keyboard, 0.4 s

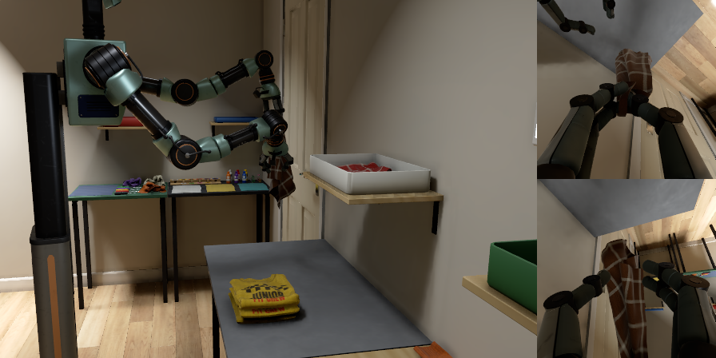R 31 273 1726, 5 73 68, -100 0 8, 40, tips 0 -29 145, 12 28 146, -12 28 146. L 27 111 1848, 20 98 2, -69 12 71, 0, tips 0 3 145, 12 -6 148, -12 -3 147. Base. Camera 1413, 0 18 98, 100 -1 0

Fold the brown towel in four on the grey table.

R> a1 r3 w7 L> k4 q16 l1
